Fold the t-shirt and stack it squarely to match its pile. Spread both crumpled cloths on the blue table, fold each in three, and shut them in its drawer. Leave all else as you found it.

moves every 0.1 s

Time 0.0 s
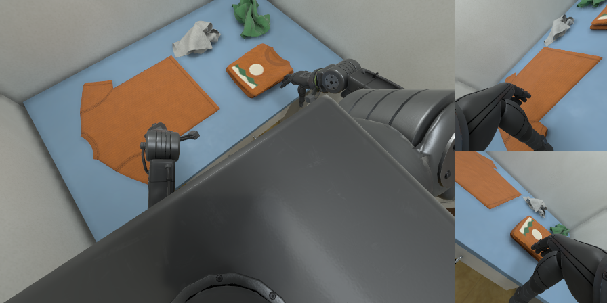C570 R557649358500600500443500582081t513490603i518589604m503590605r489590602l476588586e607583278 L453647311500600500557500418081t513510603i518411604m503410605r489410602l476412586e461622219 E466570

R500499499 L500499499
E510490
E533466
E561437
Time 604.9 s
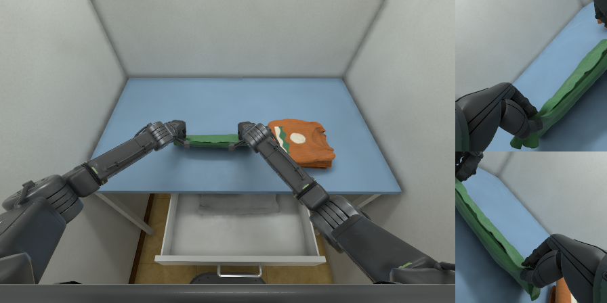C555 R514654373498598519481481596002t513525605i520538604m504541605r490539603l477540592e561612279 L456654375501598519484519403001t514477604i518464603m504463605r489462602l476460592e411596284 E500554

R501479493503499500500 L500478493503499500500
R501477492503499500500 L501477491503499500500
R501476490503498500500 L501477489503498500500
R501477488503498500500 L500478487503498500500e487495494
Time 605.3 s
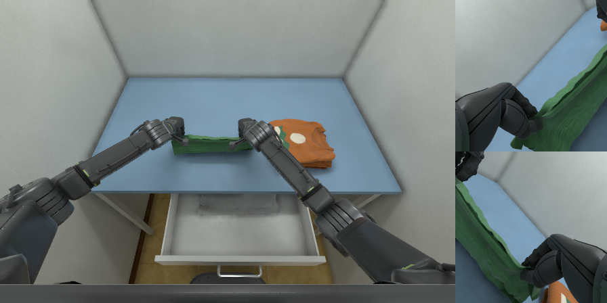C555 R514647371498597522480478595002t513525605i520538604m504541605r490539603l477540592e564613278 L456647373501597522485522404001t514477604i518464603m504463605r489462602l476460592e407596282 E500554

R502481486503498500500 L501480485503499500500
R502484484503499500500 L501483484503499500500
R502487481 L502487480
R503489477502500500500 L503489477
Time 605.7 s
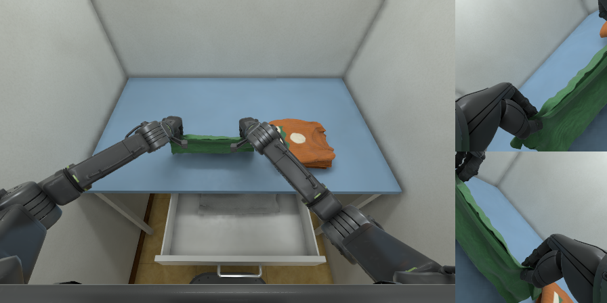C555 R515641366498597525478475594002t513525605i520538604m504541605r490539603l477540592e567615275 L457641368501597525487525404001t514477604i518464603m504463605r489462602l476460592e403594279 E500554

R504491474e515505485 L504490473501500500500
R506492470 L505491470501500500500
R507493468501500500500 L506492467
R508494466 L507494465501500500500
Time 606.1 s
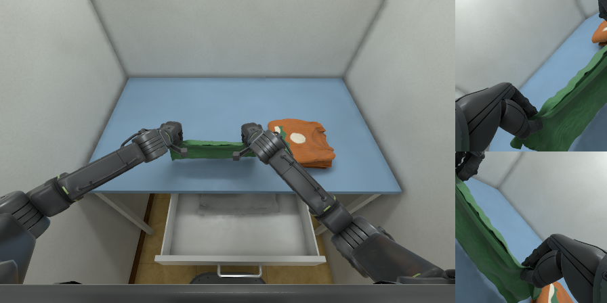C555 R516639357498596527479473594002t513525605i520538604m504541605r490539603l477540592e572617269 L458639359501596526487526404001t514477604i518464603m504463605r489462602l476460592e399595274 E500554

R508495465501499500500 L508495465501500500500
R509496465501500500500 L508495465
R509497467 L509497466501500500500
R510498468501500500500 L509498467501500500500
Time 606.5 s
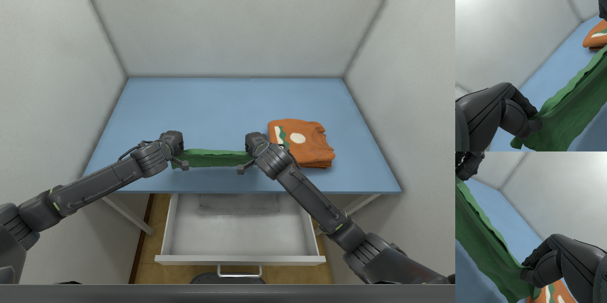C555 R519638348498596528478472594002t513525605i520538604m504541605r490539603l477540592e577619261 L460637349501596528487527405001t514477604i518464603m504463605r489462602l476460592e396596269 E500554

R511499469 L510499468e496502489
R513500470 L512500469
R515502470499500500500 L514501468499500500500
R517503470 L516503468
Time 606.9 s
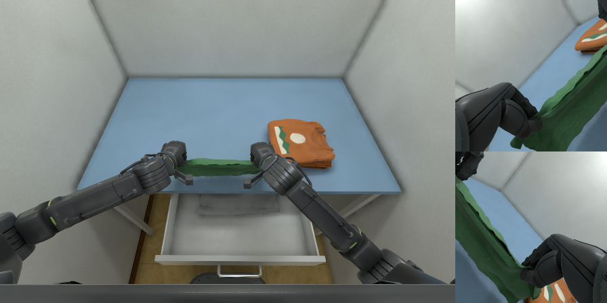C555 R523638337498596528478472594002t513526605i520538604m504541605r490539603l477540592e582619253 L464638338501596528487528405001t514477604i518464603m504463605r489462602l476460592e395598265 E500554

R518504470 L518503468
R519505470499500500500 L519504469499500500500
R520506471498500500500 L520505470
R520507472 L520507471499500500500
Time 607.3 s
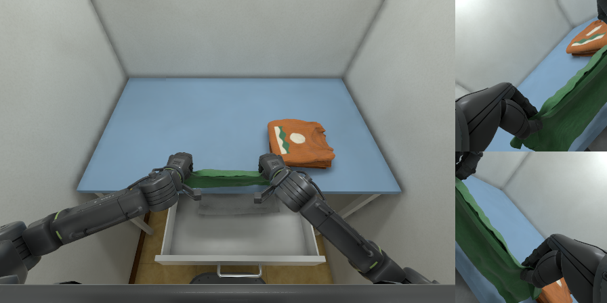C555 R529640328498596527479473594002t513526605i520538604m504541605r490539603l477540592e589618245 L470639328501596527487527405001t514477604i518464603m504463605r489462602l476460592e397602262 E500554

R519508475 L518508473498500500500
R517509477499500500500 L517508476e509511497
R515510481499500500500e518490484 L514509480
R512511484498500500500e515491488 L512510484499500500500
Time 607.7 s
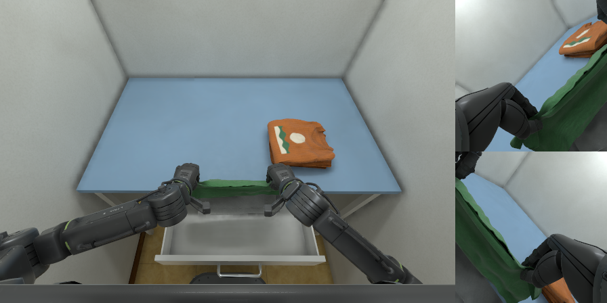C555 R534642322498597526479474594002t513526605i520538604m504541605r490539603l477540592e595615237 L475642322501597526487526404001t514477604i518464603m504463605r489462602l476460592e400605261 E500554

R510514488498500500500 L511513486498500500500
R508517490497500500500 L509517488497500500500
R507521491 L507521490497500500500
R507523492497500500500 L506523492497501500500
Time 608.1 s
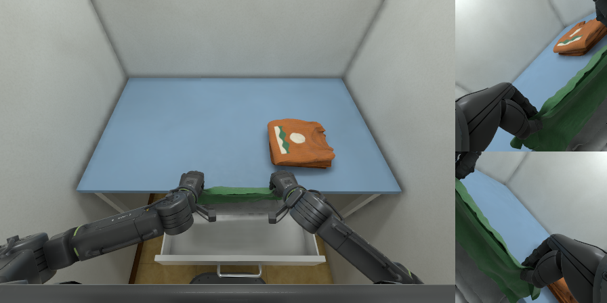C555 R537647318497597523479477595002t513526605i520538604m504541605r490539603l477540592e598613234 L478647318502597523487523404001t514477604i518464603m504463605r489462602l476460592e403608259 E500554

R505525493 L505525493497501500500
R505525494497500500500 L505525494
R503524495 L504524495498500500500
R503522496498500499500 L503522496498500500500
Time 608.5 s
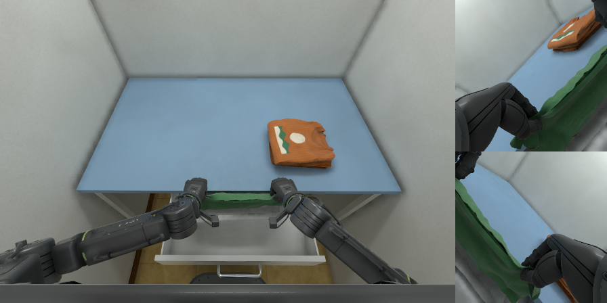C555 R538656316497598520479480596002t513526605i520538604m504541605r490539603l477540592e598613232 L480656316502598520487520403001t514477604i518464603m504463605r489462602l476460592e405610258 E500554

R502520497 L501520497
R501517498499499500500 L501518498
R501514499499500500500 L501514498499500500500
R500510499499500500500 L500511499
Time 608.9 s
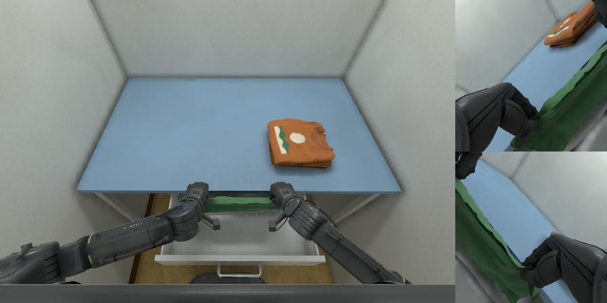C555 R539662316498598519478481596002t513525605i520538604m504541605r490539603l477540592e597614231 L481662316502598519487519403001t514477604i518464603m504463605r489462602l476460592e407612256 E500554

R500506499 L500507499e501499502
hold
hold
hold
hold
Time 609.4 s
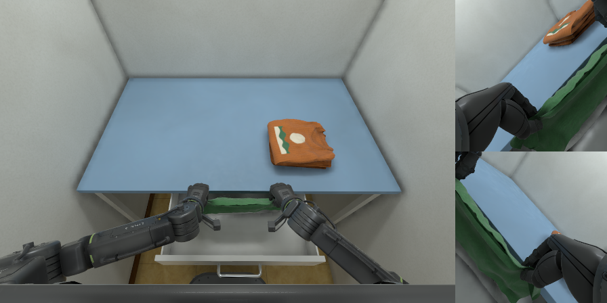C555 R539664316498598519478481596002t513525605i520538604m504541605r490539603l477540592e596614231 L481663316502598518487518403001t514477604i518464603m504463605r489462602l476460592e407612257 E500554

hold
hold
L499499499
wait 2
R500501500 L499500501
R500502502 L499502502
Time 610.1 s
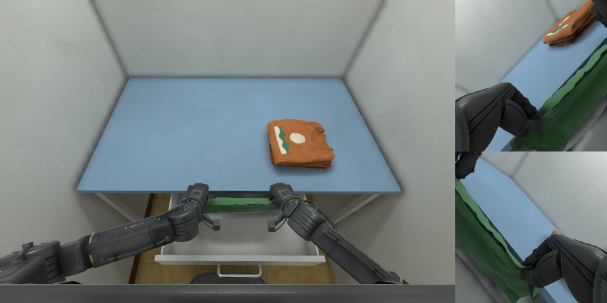C555 R539664316498598519479481596002t513525605i520538604m504541605r490539603l477540592e596614231 L480663316502598518487518403001t514477604i518464603m504463605r489462602l476460592e407612257 E500554

R500504503 L499504503
R500505503 L500505503
R500506503 L500506503
R500507503 L500507504
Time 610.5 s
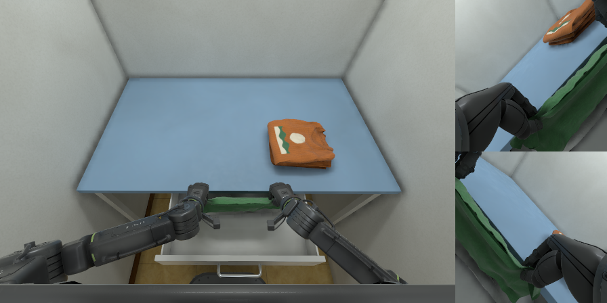C555 R539666317498598518479481596002t513525605i520538604m504541605r490539603l477540592e595615231 L480665317502598518487518403001t514477604i518464603m504463605r489462602l476460592e407612257 E500554

R500508504 L500509504
R500509504 L500510504
R500510503 L500510503500500501500
R500511502 L500511502
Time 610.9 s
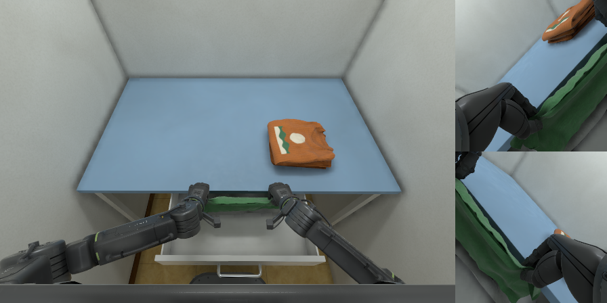C555 R539668319498598519479481596002t513525605i520538604m504541605r490539603l477540592e594616232 L480668318501598518487518403001t514477604i518464603m504463605r489462602l476460592e409613257 E500554

R500511501499500500500 L500510501
R500510500 L500510499
R500509497 L500509497499500500500
R500508494498499500500 L500509495
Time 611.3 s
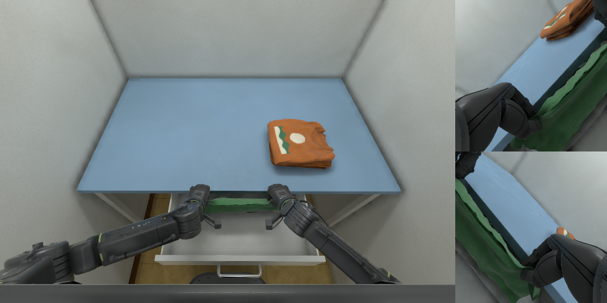C555 R539672319498598518479482596002t513525605i520538604m504541605r490539603l477540592e593616233 L480672318501598518487518402001t514477604i518464603m504463605r489462602l476460592e410614257 E500554

R500508489 L500508491498499500500
R501507487498500500500 L501507488498500500500
R501507484498500500500 L501507485497500500500
R501506483498500499500 L500507483
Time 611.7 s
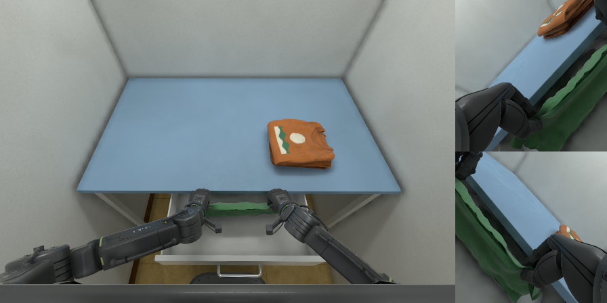C555 R539674315498599516478484596002t513526605i520538604m504541605r490539603l477540592e593616231 L481674315501599516487516402001t514477604i518464603m504463605r489462602l476460592e410615256 E500554

R501507483497500499500 L500507483497500500500e498501495
R500507484497500500500 L500507483e498501496
R500507485496500500500 L500507485497500500500
R500507487496500500500 L500507486496500500500
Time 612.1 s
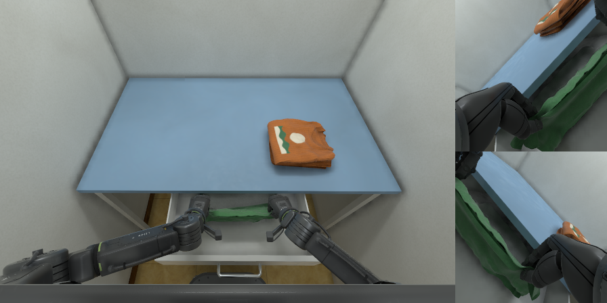C555 R539677310498599512478488597001t513526605i520538604m504541605r490539603l477540592e593616228 L481677310501599512487512402001t514477604i518464603m504463605r489462602l476460592e410615254 E500554

R500507487496500500500 L500507487496500500500
R500507487496500500500 L500507486495500500500
R500507486496500500500 L500507486496500500500
R500507487496500500500 L500507487496500500500
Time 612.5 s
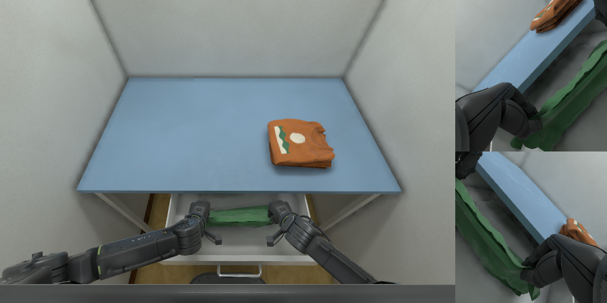C555 R539679306498600508478492597001t513526605i520538604m504541605r490539603l477540592e594615227 L481679306501600508487508401001t514477604i518464603m504463605r489462602l476460592e410615253 E500554

R500508487496500500500e503497500 L499508487496500500500
R500508488496500500500e503498501 L499508487495500500500
R500508488496500500500 L500508487495500500500
R500508488495500500500 L500509488496500500500
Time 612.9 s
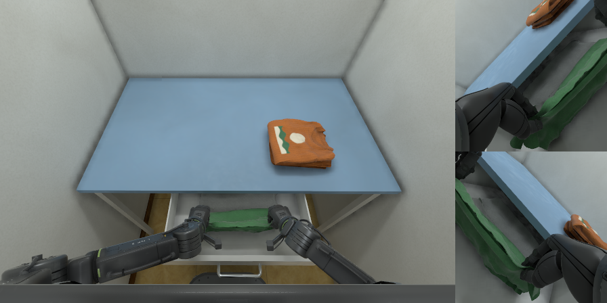C555 R539682302498600503478497598001t513526605i520538604m504541605r490539603l477540592e594615226 L481682302501600502487502401001t514477604i518464603m504463605r489462602l476460592e410615252 E500554

R500509488495500500500 L500509488496500500500
R500509488495500500500 L500509488496500500500
R500509488496500500500 L500509488496500500500
R500509488496500500500 L500509488496500500500
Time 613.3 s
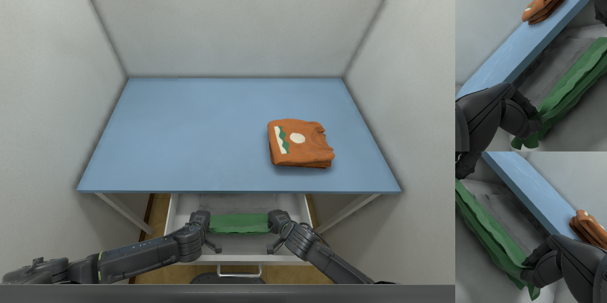C555 R539685298498600497478502598001t513526605i520538604m504541605r490539603l477540592e594615226 L481685298501600498487498401001t514477604i518464603m504463605r489462602l476460592e410616250 E500554

R500509489496499500500 L499510489496500500500
R500510489496499500500 L499510489495500500500
R500510489496500500500 L499511489495500500500
R500511489496500500500 L500511489495500500500
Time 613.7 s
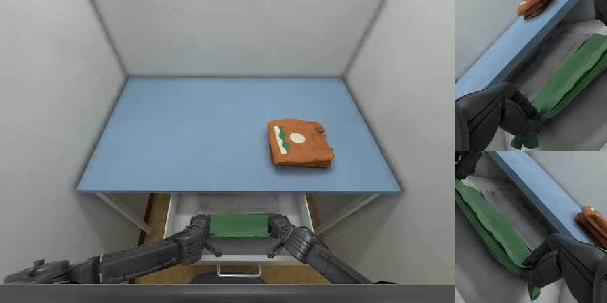C555 R539689295498600493478506597001t513526605i520538604m504541605r490539603l477540592e594615225 L481688294501600493487493401001t514477604i518464603m504463605r489462602l476460592e410616249 E500554

R500511490495500500500 L500511490496500500500
R500511490495500499500 L500511490496500500500
R500511490495500499500 L500511490496500500500
R500511490496500500500 L499511490496500500500
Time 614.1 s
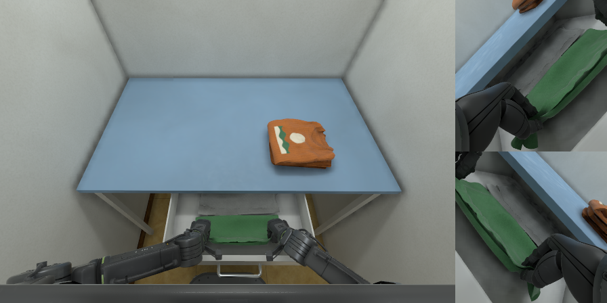C555 R539692291499599487478512597001t513526605i520538604m504541605r490539603l477540592e594615226 L481692291501599488487488402001t514477604i518464603m504463605r489462602l476460592e411617249 E500554

R500511491496500500500 L499511490496500500500e502500502
R500511491496500500500 L500511491496500500500
R500511493496500500500 L500511493496500500500
R500510495496500500500 L500510495496500500500
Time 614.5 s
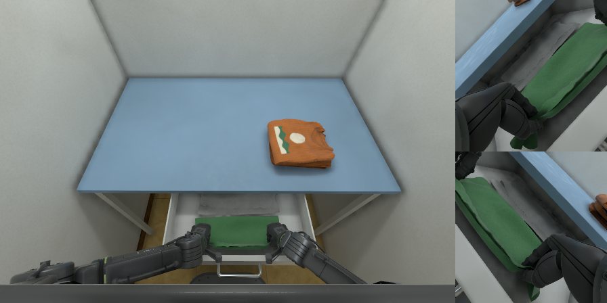C555 R539696289498599483478516596001t513526605i520538604m504541605r490539603l477540592e593616226 L481696288501599483487484402001t514477604i518464603m504463605r489462602l476460592e412618249 E500554

R501509497 L500509498497500500500
R500508499498500500500 L500508499498500500500
R500507499 L500507500498500500500
R500506500499500500500 L499506500
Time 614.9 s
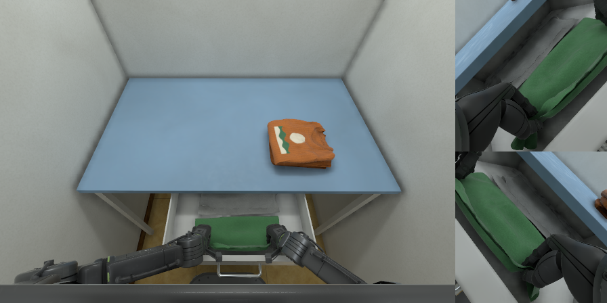C555 R539699288498598481478518596001t513526605i520538604m504541605r490539603l477540592e592616227 L481699288501598481487481403001t514477604i518464603m504463605r489462602l476460592e413618249 E500554

R500505500499500500500 L499505500
R500504500 L499504500
hold
hold
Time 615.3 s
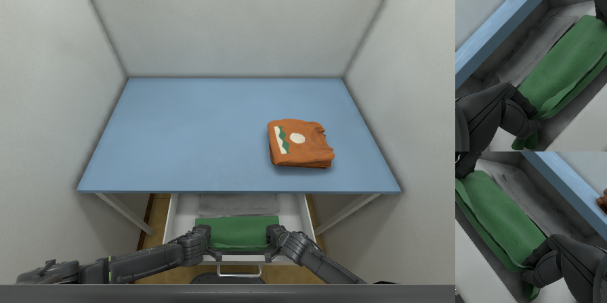C555 R539700289498598480478519596001t513526605i520538604m504541605r490539603l477540592e591617227 L481700288501598480487480403001t514477604i518464603m504463605r489462602l476460592e414618250 E500554

R500500500
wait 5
R499500499
hold
hold
hold
R500501500 L500501500
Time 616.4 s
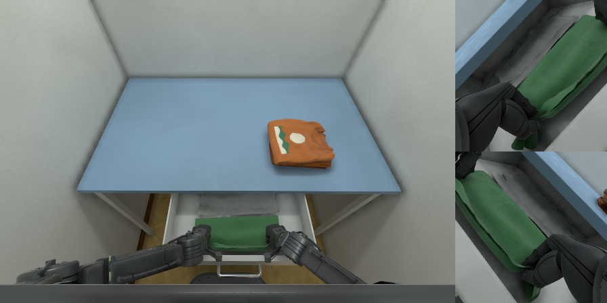C555 R539700289498598480478519596001t513526605i520538604m504541605r490539603l477540592e591617228 L481700288501598480487480403001t514477604i518464603m504463605r489462602l476460592e414618250 E500554

R501502501 L501503501
R501504502 L501505501
R501504502 L501505502499500499500
hold
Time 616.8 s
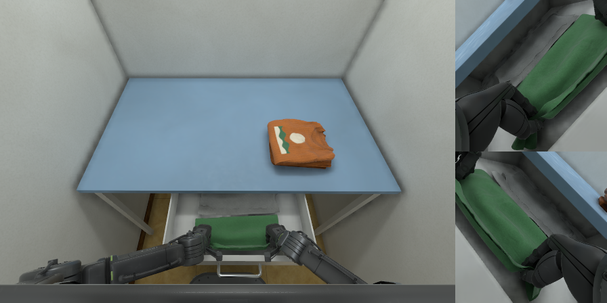C555 R539702289498598480478519596001t513526605i520538604m504541605r490539603l477540592e591617228 L481701289501598480487480403001t514477604i518464603m504463605r489462602l476460592e415619250 E500554

hold
L500501499
R500500499
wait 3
Li498506497
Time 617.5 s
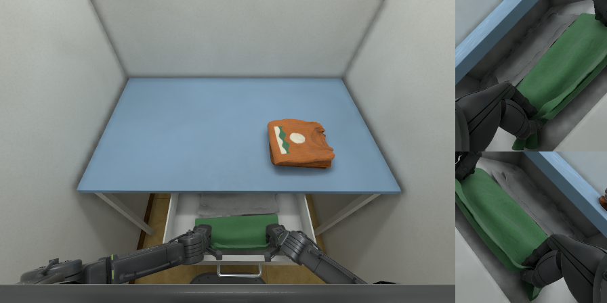C555 R539702289498598480478519596001t513526605i520538604m504541605r490539603l477540592e590617228 L481702289502598479487480403001t514477604i518464603m504463605r489462602l476460592e415619250 E500554

R500499498499500500500t501512496i497500499m499503500r499506501l498504501 L500499499t500490497i499498500m499496500r499493501l498495501
Rt500498499i499513502m499513501r499515501l497517501 L500499498t499501500i501482503m499485501r498483502l498483502
R500499498t500488500i500526502m500522501r499527501l499526500 L500499498499501500500t499510501i501475503m499474501r499478501l500473500
R500499498499500500500t500484500i499525500m500519500r500521499 L500499498t499514501i501476501m500477500r500482500l502478499
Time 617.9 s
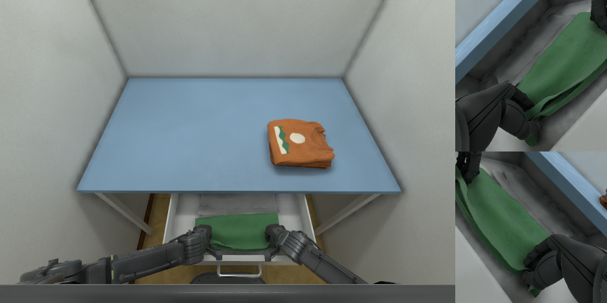C555 R539702289498598479478520596013t513525604i519548606m503552605r489552604l475554594e591617228 L481702289502598479487479403015t513477604i517450606m503450606r488448604l474446594e415619250 E500554

R499499498t500488501i499517499m500513500r501513499 L500499498t500510500i501484499r502490499l502488498
R499500498498500500500t500495500i498511499m500510500r501508498l502505499 L499500498499500501500t500504500i501487499m500489500r502491498l502495499
R499500498i499507499r501504499l501502499 Li501490499m500492500r501495499
R500500498i499506499m500507500r500502500 L500500499m500493500
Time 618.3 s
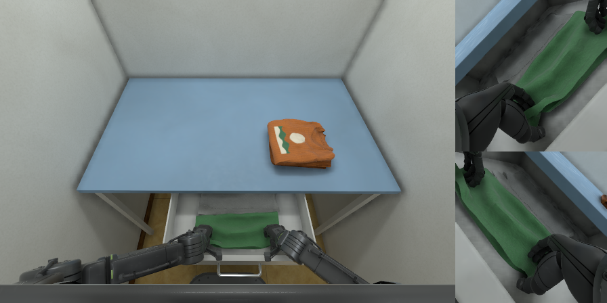C555 R539701289498597478478521595040t513513605i517566605m503565605r490567602l477567592e591617229 L481701288501598478487478403040t513487605i518434605m503435605r490435602l477433592e415619251 E500554

R500500498499500500500 L500500499499500500500i500495500
Rr500499500
Lm500498501
Ri500500501 Li500499501
Ri500499501m501502501 Li500500501m500500501
Ri500498501m501501501 Li500501501m500500501
Ri501498501 Li500501500
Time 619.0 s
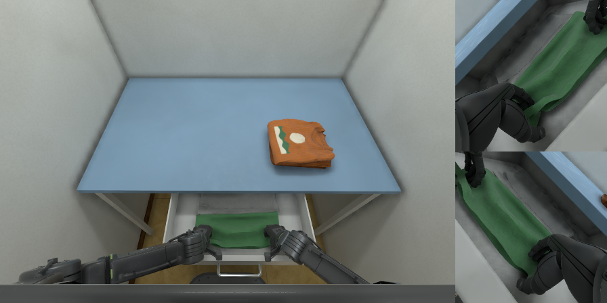C555 R539701288498597477478522595043t513513604i517568605m504568605r490566602l477568592e591617229 L481701288501597477487478403043t513487605i518431605m503432605r489434602l477432592e415618251 E500554

R500501499t500505500i501495500m500496501r500495500l500495500 L500501499t500495500i500504500m500504501r500505500l500504500
R500501497 L500501497i500505500m500505500
R500501496i500495500m500496500r500496500 L500501496t500496500i500505500m500505500r500504500l500504500
R500501495i500499500m499500500r500496500l500497500 L500501495t500499500i500501500m500501500r500502500l500503500
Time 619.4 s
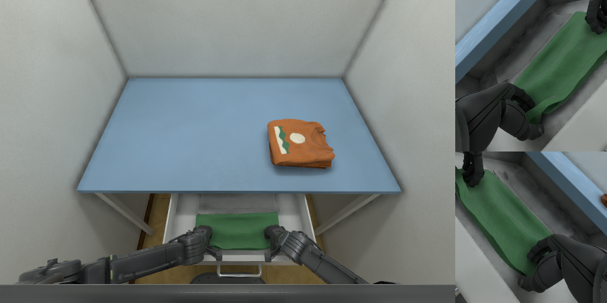C555 R539701288498597477478522595034t513517605i518564605m504563605r490562602l477563592e591617228 L481701288501597477487478403034t513483605i518436605m503437605r489438602l477436592e415619250 E500554

R500501495t500507499i500496500m500499500l500497500 L500501495t500494499i500503500m500501500r500503500l500504500
R500501495t500501500i500499500r500499500l500499500 L500501495t500500499m500502500r500500501l499500500
R500501496t500506499i500495499m500498500r500498500l500497500 L500501496t500496499m500501500r500503500l500503500
Rt500510498i500493499m500496500r500497500l500497500 Lt500503500m500501500r500498500l500498500
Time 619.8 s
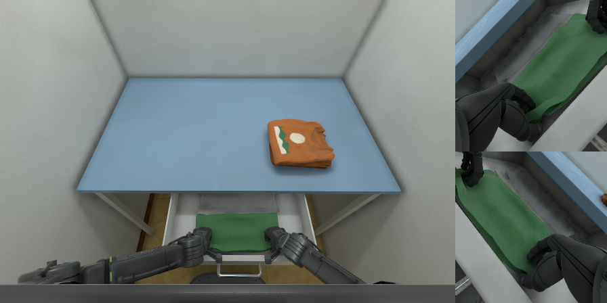C555 R539702286498597477478522595026t513522604i518560605m504561605r490559602l477560592e591617227 L481701286501597477487478403029t513480604i518439605m504439605r489440602l477439592e415619249 E500554

Rt500508498i500495499m500497500
Rt500503499r500497500l500497500 Lr500498500
Rm500499500r500497500l500497500
Rt500497501l500497500
Rt500496502i500501501
Rr500499500 Lm500500501
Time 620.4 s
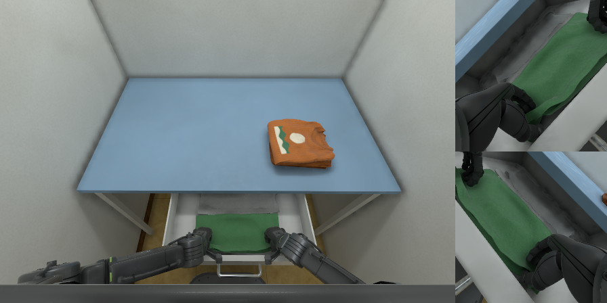C555 R539702286498597477478522595020t513525604i518557605m504558604r490554602l477555592e591617227 L481701286501597477487478403031t513483604i518439605m504439605r489438602l477437592e415619249 E500554

Rm500500501
Rr500498500l500499500
Rm500499501l500498500
R500499499i500499500m500499500 L500499499
R500498499r500499500 L500498499m499499500
R500495499 L500496500
R501493500 L500494500m500499500
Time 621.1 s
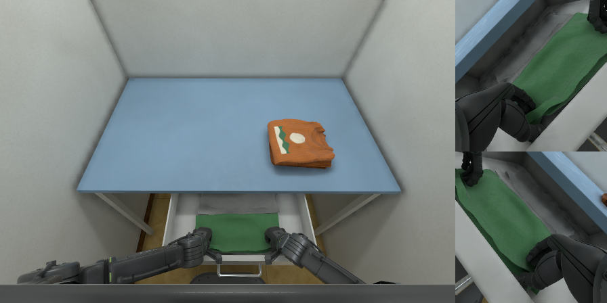C555 R539701286498597477478522595021t513523604i518556605m504557605r490552602l477553592e591617227 L481701286501597477487477404031t513483604i518439605m503439606r489438602l477437592e414619249 E500554

R501490500t500497500i500503500m500502500r500507500l500507500 L499490501
R501489501t500494500i500505500m500504500r500510500l500508500 L499488501
R500489500r500507500l500508500 L499488501
R500492500r500505500l500505500 L499492500
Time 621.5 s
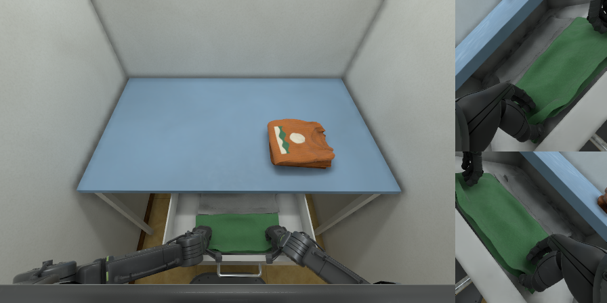C555 R540698287498597477478522595029t513519605i518560605m504560605r490560602l477561592e593616227 L481698286501597477487478403032t513483604i518439605m503439606r489438602l477437592e413618249 E500554

hold
hold
hold
hold
Re505498507
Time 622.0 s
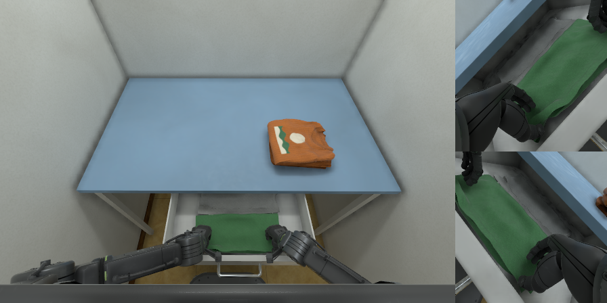C555 R540697287498597477478522595031t513517604i518561605m504561605r490562602l477563592e593615227 L481697286501597477487477404032t513483604i518439605m503439606r489438602l477437592e412618249 E500554

Re509496513
R500499500 L500499500
R500496501501500500500 L500497500501500500500
R500493501 L500494500
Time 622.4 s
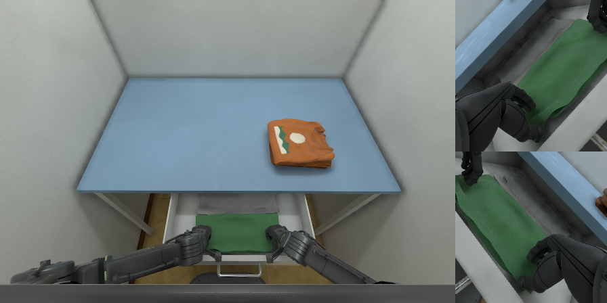C555 R540697287498597477478522595031t513517604i518561605m504561605r490562602l477563592e596614230 L481696287501597477487478403032t513483604i518439605m503439606r489438602l477437592e412617249 E500554

R500490501502500500500 L499491500502500500500
R500487501503500499500 L499489500502500500500
R499484502504500499500 L499486501503500500500
R499482502504501499500 L499484501504501501500
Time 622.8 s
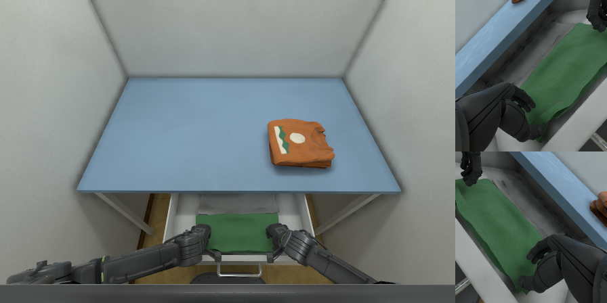C555 R540694287499598479479520596031t513517604i518561605m504561605r490562602l477563592e597613229 L481694287501598479487479403032t513483604i518439605m503439606r489438602l477437592e411617249 E500554

R499479502505501499500 L499481502504501501500
R499477502505501499500 L498479502505501501500
R499475501506501499500 L498476503505501500500
R498475500506500499500 L497475503506501501500
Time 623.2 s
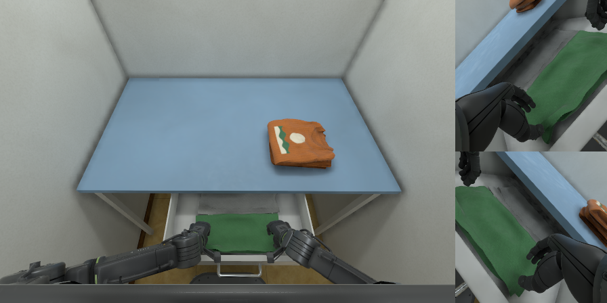C555 R539686289500599485480514597031t513517604i518561605m504561605r490562602l477563592e598612227 L480687288500599484486484402032t513483604i518439605m503439606r489438602l477437592e409616248 E500554

R498476499507500498500 L497474503506501501500
R497477499508501499500 L496474503506500501500e490493501
R495478497509502500500 L495473503506500500500
R493479495510502501500 L492473503506500499500
